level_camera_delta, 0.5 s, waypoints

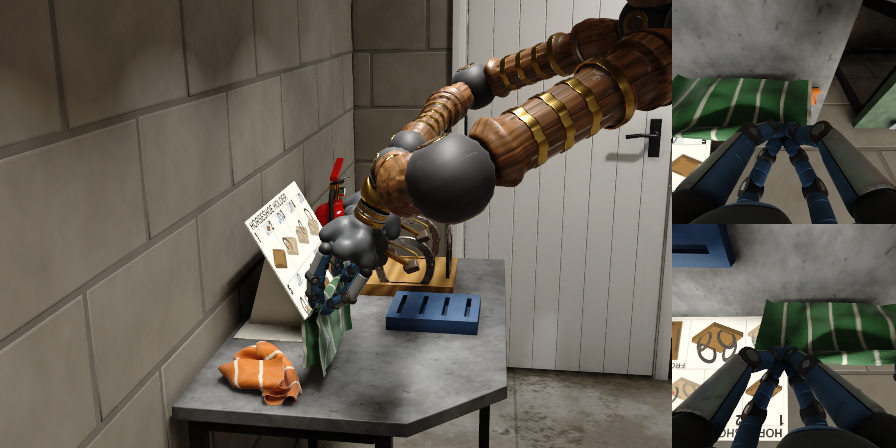R 4 514 1563, -46 88 10, -76 -33 -56, 5, tips 0 -11 180, 10 -2 183, -2 13 182, -13 3 181. L -36 514 1372, -46 88 10, 47 33 -82, 7, tips 0 12 179, 10 2 179, 1 -14 179, -13 -3 179. Base. Camera 682, -1 26 97, 100 3 0

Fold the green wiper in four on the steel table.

R550540490500500500495t500508496i484501492m502485492r513497493 L550540490500500500493t500493496i491498495m500510495r510503495 B500500500
